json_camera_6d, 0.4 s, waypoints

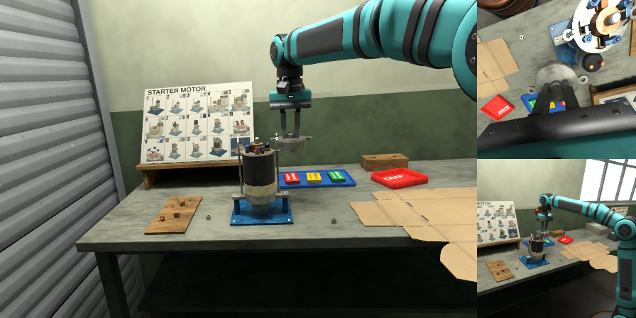R 150 -72 814, 7 96 27, -99 3 16, 23. Camera 385, -8 -96 -28
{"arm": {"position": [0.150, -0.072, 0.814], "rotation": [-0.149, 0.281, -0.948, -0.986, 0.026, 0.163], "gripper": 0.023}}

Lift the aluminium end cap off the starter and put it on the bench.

{"arm": {"position": [0.213, 0.042, 0.838], "rotation": [-0.159, 0.287, -0.945, -0.984, 0.027, 0.174], "gripper": 0.000}}
